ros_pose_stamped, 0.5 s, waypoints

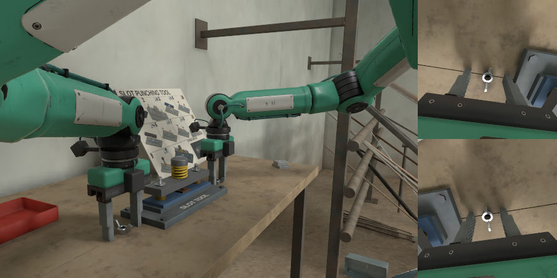R 617 -141 13, 0 0 -100, 21 -98 0, 46. L 541 211 13, 1 0 -100, 21 -98 0, 59. Base. Camera 41 507 274, 68 -72 -16, -73 -69 1
right_pose: {position: {x: 0.6172, y: -0.1408, z: 0.0129}, orientation: {x: 0.994, y: 0.107, z: 0.002, w: 0.000}}
right_gripper: {position: 0.0458}
left_pose: {position: {x: 0.5407, y: 0.2112, z: 0.0134}, orientation: {x: 0.995, y: 0.105, z: 0.003, w: 0.002}}
left_gripper: {position: 0.0588}
base: {forward: 0.0000, left: 0.0000, turn_left: 0.000}

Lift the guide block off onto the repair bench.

right_pose: {position: {x: 0.6177, y: -0.1414, z: 0.0258}, orientation: {x: 0.994, y: 0.107, z: 0.002, w: 0.000}}
left_pose: {position: {x: 0.5414, y: 0.2107, z: 0.0313}, orientation: {x: 0.995, y: 0.105, z: 0.002, w: 0.002}}
left_gripper: {position: 0.0655}
base: {forward: 0.0001, left: 0.0000, turn_left: 0.000}
